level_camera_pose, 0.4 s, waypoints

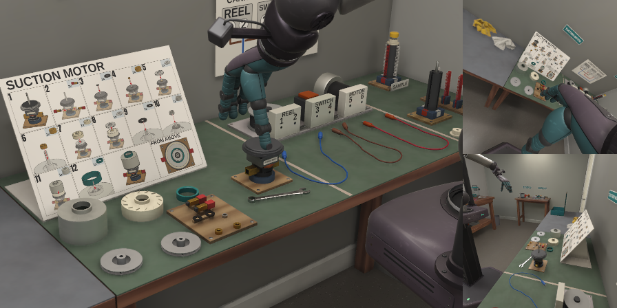R 28 394 931, 0 100 0, -46 0 89, 96, tips 15 -12 123, 21 106 124, 4 106 125, -13 107 122, -28 104 102. Base. Camera 808, 1 43 90, 100 -2 0
R507598483500600500454500589096t500500500i500500500m500500500r500500500l500500500 B500500500

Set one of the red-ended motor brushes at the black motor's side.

R506599484500600500454500589096 B596518569
